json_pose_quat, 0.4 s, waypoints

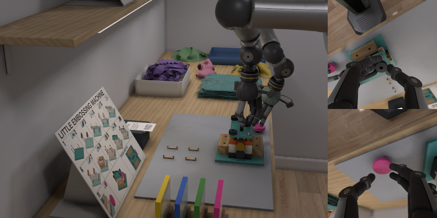R 323 -210 68, 33 -10 -94, 28 96 -1, 33, tips 0 -26 145, 23 25 147, 0 24 147, -23 103 129. L 367 66 163, 0 0 -100, 52 86 0, 23, tips 0 19 145, 23 -10 144, 0 -22 147, -23 -78 145. Base. Camera 337 1568 765, 19 -92 -35, -98 -21 -1
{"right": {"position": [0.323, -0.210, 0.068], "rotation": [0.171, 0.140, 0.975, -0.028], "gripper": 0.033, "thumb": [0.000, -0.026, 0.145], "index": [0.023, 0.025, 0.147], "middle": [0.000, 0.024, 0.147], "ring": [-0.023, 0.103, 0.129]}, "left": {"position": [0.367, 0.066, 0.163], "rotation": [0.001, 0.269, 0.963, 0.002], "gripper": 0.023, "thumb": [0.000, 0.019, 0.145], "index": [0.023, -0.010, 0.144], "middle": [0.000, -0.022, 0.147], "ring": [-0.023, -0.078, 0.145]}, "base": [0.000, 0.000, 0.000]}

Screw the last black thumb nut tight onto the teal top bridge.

{"right": {"position": [0.323, -0.211, 0.068], "gripper": 0.032}, "left": {"position": [0.367, 0.065, 0.150], "rotation": [0.002, 0.246, 0.969, 0.002], "gripper": 0.008, "thumb": [0.000, 0.011, 0.142], "index": [0.023, -0.009, 0.144], "middle": [0.000, -0.008, 0.143]}}
